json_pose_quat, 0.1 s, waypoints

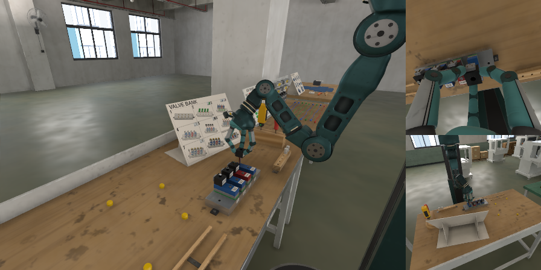R 403 92 133, 0 2 -100, -60 -80 -1, 32, tips 0 -25 152, 18 10 152, -23 13 152. Base. Camera 12 731 493, 63 -68 -38, -73 -68 1
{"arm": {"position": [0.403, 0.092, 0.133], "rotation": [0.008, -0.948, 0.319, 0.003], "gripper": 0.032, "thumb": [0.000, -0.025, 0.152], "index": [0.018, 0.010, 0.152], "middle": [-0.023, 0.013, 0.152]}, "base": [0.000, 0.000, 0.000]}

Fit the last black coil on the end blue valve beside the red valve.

{"arm": {"position": [0.403, 0.092, 0.126], "rotation": [0.004, -0.948, 0.319, 0.003], "gripper": 0.017, "thumb": [0.000, -0.012, 0.147], "index": [0.003, 0.002, 0.144], "middle": [-0.007, 0.001, 0.144]}, "base": [0.000, 0.000, 0.001]}
